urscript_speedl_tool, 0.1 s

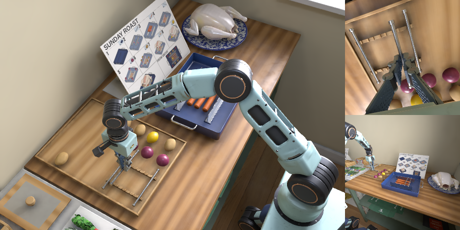R -169 1075 649, 0 100 0, -85 0 53, 6. Base. Camera 1148, 0 78 63, 100 0 0

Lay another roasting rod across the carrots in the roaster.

speedl(in_tool([-0.221, -0.008, -0.058, 0.04, 0.01, 0.68]), a=5)
rq_move(254)
set_base([0.000, 0.000, 0.00])
